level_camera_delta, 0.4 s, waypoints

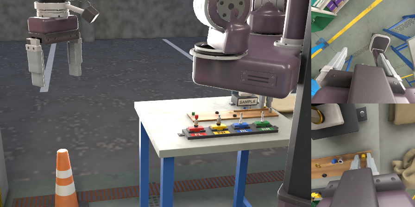R 489 533 1539, 0 100 1, 97 0 22, 23. L -207 205 768, 0 100 0, 53 0 85, 94. Base. Camera 562, 0 33 94, 100 -1 0

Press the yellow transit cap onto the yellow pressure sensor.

R500500500500500500477 L500500500500500500500 B500500500
